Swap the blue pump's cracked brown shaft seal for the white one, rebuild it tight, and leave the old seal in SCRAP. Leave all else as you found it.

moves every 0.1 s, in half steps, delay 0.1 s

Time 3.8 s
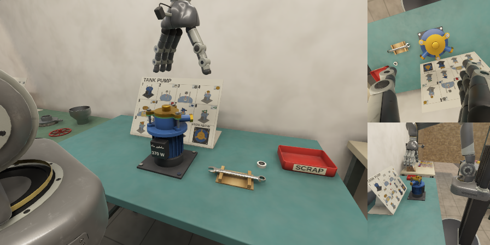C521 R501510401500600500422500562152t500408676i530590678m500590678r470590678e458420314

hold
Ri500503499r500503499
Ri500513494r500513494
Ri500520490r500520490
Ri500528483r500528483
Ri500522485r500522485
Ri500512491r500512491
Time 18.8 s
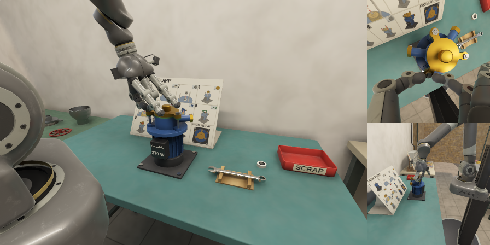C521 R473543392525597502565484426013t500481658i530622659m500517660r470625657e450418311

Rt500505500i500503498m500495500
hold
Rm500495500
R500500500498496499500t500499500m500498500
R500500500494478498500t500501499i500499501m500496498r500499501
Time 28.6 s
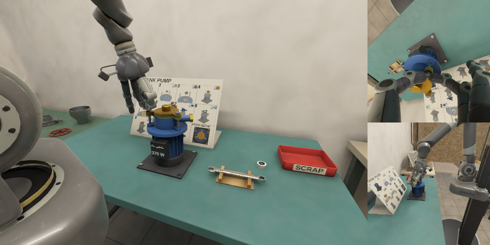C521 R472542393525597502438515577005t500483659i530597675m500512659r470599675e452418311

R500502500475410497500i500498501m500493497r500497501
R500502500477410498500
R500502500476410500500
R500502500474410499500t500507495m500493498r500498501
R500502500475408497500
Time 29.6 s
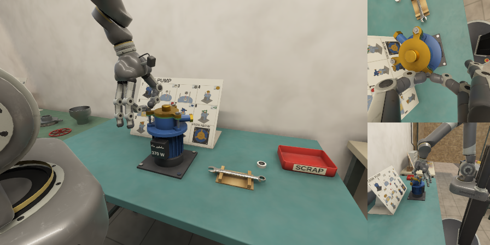C521 R473542392526597502453514413005t500483658i530595676m500512660r470595676e452418310

R497502500493476500500
hold
hold
Rt500504497m500495497
Rt500501499m500499499
Rt500499500m500501500
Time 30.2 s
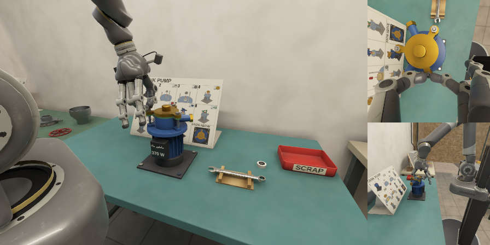C521 R473542392526597502471509405006t500484658i530595676m500513660r470595676e453418310

R497502500502506501500t500497500m500503500
R500502500507524500500t500496500m500504500
R501500498512544501500m500503500
R500500500518568503500t500499500i500514493m500502500r500513493
R499500502523584502500i500517491r500519489
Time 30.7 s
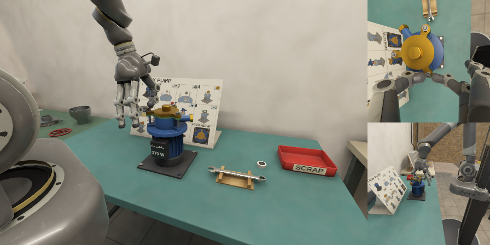C521 R472542392525597502441517421013t500480658i530597675m500516660r470597675e452418310

R500500500524590500500i500517490r500519488
R500500500523590502500i500515490r500516489
R500500500523590502500i500513490r500512491
R502500501523590502500i500510492r500509493
R499500502525590503500i500506495
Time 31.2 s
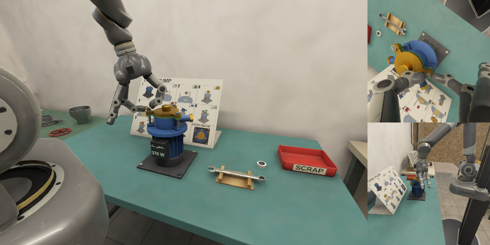C521 R472542393526597502403526500013t500480658i530621660m500517660r470622659e452418311

R500500500525592503500
R502500501523592502500i500501499
R502500501524590500500
R500500500524590500500
R500498500523590502500i500502498
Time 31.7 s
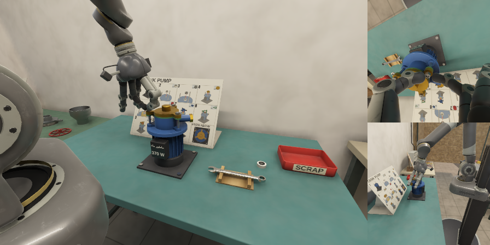C521 R472542393526596502442514580013t500480658i530623659m500517660r470624657e451418311

R502498501525590503500
R502500501525590503500
R500500500523590502500
R501500498523590502500
R501500498526590501500
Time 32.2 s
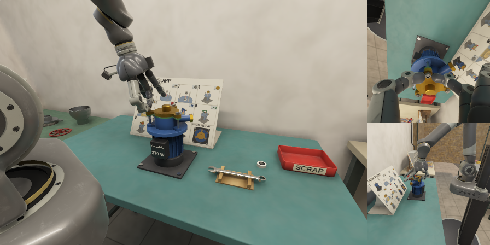C521 R473542393526597501517494598013t500480658i530623659m500517660r470624657e451418312

R501498498526590501500
R500498500523590502500
R500500500523590502500
R501502498525590503500
R501500498526590501500
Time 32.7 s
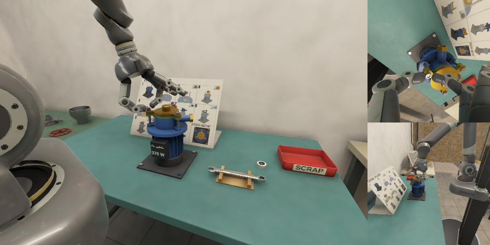C521 R473542393525597502590476537013t500480658i530623659m500517660r470624657e450418311

R501498498524590500500
R498500499523592502500
R498500499525590503500
R501500498524590500500
R501500498523590502500
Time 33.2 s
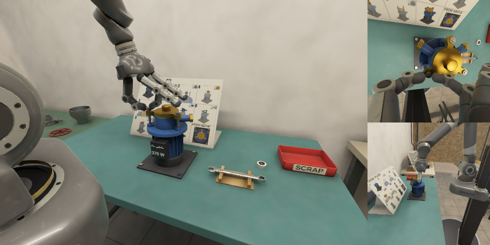C521 R473542392526597502587478456013t500480658i530623659m500517660r470624657e450418311

R500500500516562501500
R500500500507524500500
hold
hold
Rt500502500i500502498m500498500
Rt500505500m500495500
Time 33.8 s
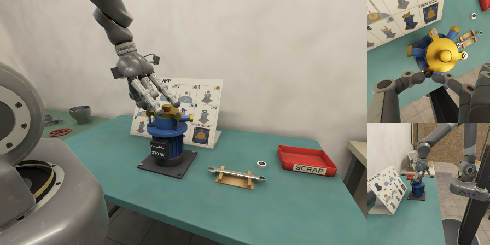C521 R473542392526597502565484425013t500481658i530623659m500517660r470624657e450418311

hold
R500500500498494499500t500504500i500502498m500495500
R500500500493476500500t500499500m500499499
R500500500488456499500t500501498i500501499m500495497r500498502
R500502500483434500500t500502498i500499501r500495504
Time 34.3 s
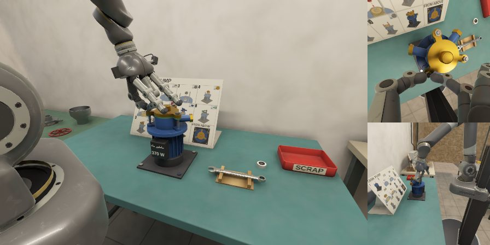C521 R473542392526597502574481435007t500483658i530622660m500514661r470624657e450418311

R500500500478416500500t500503498i500497502m500494497r500494505
R499500502475410497500i500496504m500493497r500493505
R499500502475410497500t500504498i500495504m500492496r500492506
R499500502476410500500i500492506r500492506
R499500502476408500500t500505498i500492506m500491495r500492505
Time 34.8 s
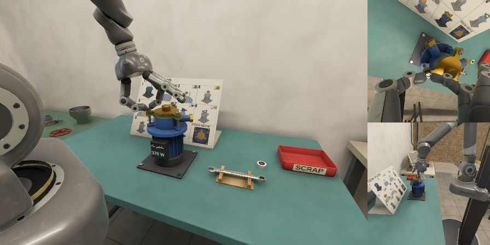C521 R473542393526597502594475523006t500484657i530615665m500513660r470613666e450418311

R499500502477408498500i500493505m500490495r500492505
R499500502475410497500i500494504r500492505
R499502502475410497500i500495503r500492505
R499502502477410498500t500505497r500492505
R497502500476410500500i500496502r500494503
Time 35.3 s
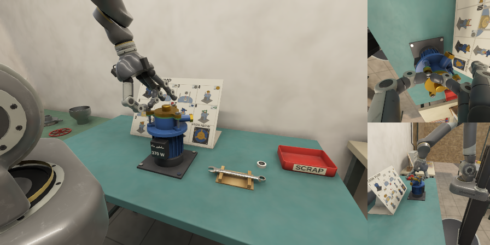C521 R473542393526597502538488592006t500483658i530606671m500513660r470601674e451418311

R497502500474410499500i500496502
R497502500475410497500
R498502499477408498500i500496502r500497501
R498502499476408500500
R498502499475410497500t500507496i500496502m500492496
